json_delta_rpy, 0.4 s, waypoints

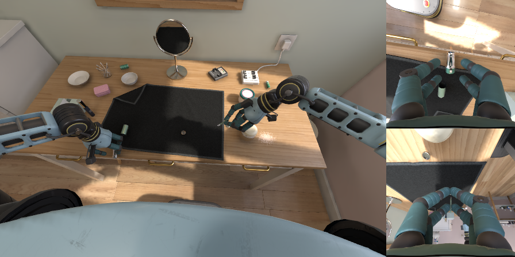R 437 -102 126, 0 56 -83, -100 0 1, 0, tips 19 -7 131, 19 6 130, -19 8 131, -19 -8 131. L 321 345 54, 6 2 -100, -20 98 0, 36, tips 19 26 131, 19 -26 132, -19 -26 131, -19 26 131. Base. Head 6 60. Camera 119 7 617, 49 5 -87, 10 -100 0

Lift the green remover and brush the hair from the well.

{"right": {"position": {"x": -0.2, "y": 0.1, "z": 0.1}, "rotation": {"roll": 0.1, "pitch": 0.0, "yaw": 0.0}, "thumb": {"thumb_x": 0.0, "thumb_y": 2.0, "thumb_z": -0.7}, "index": {"index_x": 0.0, "index_y": -3.3, "index_z": -1.4}, "middle": {"middle_x": 0.0, "middle_y": -4.6, "middle_z": -1.4}, "ring": {"ring_x": 0.0, "ring_y": 4.6, "ring_z": -1.4}}, "left": {"position": {"x": 0.8, "y": -0.4, "z": -33.0}, "rotation": {"roll": 0.4, "pitch": -3.9, "yaw": -1.5}, "thumb": {"thumb_x": 0.0, "thumb_y": 0.1, "thumb_z": 0.0}, "index": {"index_x": 0.0, "index_y": -0.1, "index_z": -0.1}, "middle": {"middle_x": 0.0, "middle_y": -0.1, "middle_z": -0.1}, "ring": {"ring_x": 0.0, "ring_y": 0.1, "ring_z": -0.1}}}
